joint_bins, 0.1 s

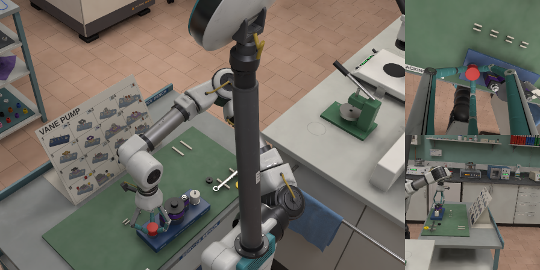R joints 134 18 -105 113 -61 77 9, 371 47 75, -2 -3 -100, -20 -98 3, 29, tips 0 -21 197, 17 11 198, -18 12 199. Torso joints 210. Camera -281 596 1375, 45 -53 -72, -73 -68 5

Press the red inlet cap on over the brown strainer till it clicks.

128 128 128 128 128 128 128 53 128 121 132 137 133 135 119 133 135 128
